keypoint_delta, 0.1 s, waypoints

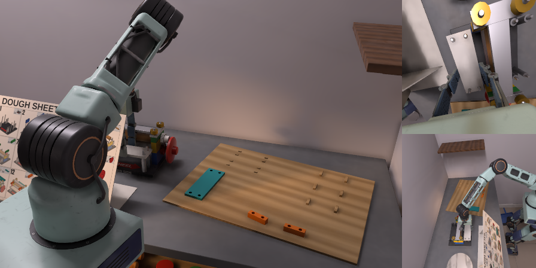R -224 617 1171, 0 100 0, 26 0 97, 57. Base. Camera 1509, 1 44 90, 100 -2 0

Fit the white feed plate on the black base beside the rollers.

R501501500495500490501500510 B500500500
